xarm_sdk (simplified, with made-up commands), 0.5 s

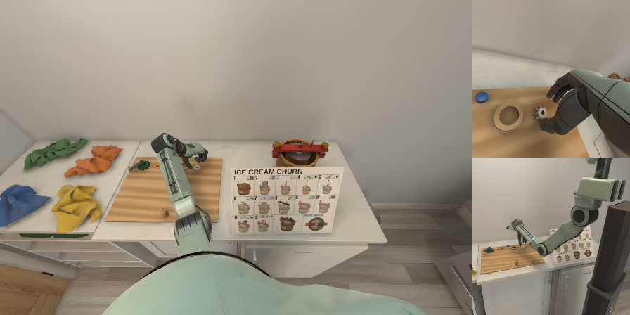R 734 -102 71, 0 0 -100, 36 -93 0, 52, tips 19 21 149, 31 92 150, 8 91 150, -13 48 80. Base. Head -25 49. Camera 101 -33 791, 60 -28 -75, -43 -90 0
arm.set_servo_cartesian([734.1, -101.6, 70.9, -179.8, 0.0, 21.2])
arm.set_gripper_position(382)
arm.move_thumb(19.2, 20.8, 148.8)
arm.move_index(30.8, 91.8, 150.2)
arm.move_middle(8.3, 91.5, 149.7)
arm.move_ring(-13.3, 48.4, 79.8)
base.move(0.0, 0.0, 0.0)
head.move(-25.4, 48.6)

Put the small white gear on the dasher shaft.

arm.set_servo_cartesian([733.4, -101.8, 57.3, -179.9, -0.1, 20.9])
arm.set_gripper_position(386)
arm.move_thumb(19.2, 20.3, 148.1)
arm.move_index(30.8, 91.3, 150.2)
arm.move_middle(8.3, 91.6, 149.7)
arm.move_ring(-13.3, 48.4, 79.9)
head.move(-25.3, 48.6)
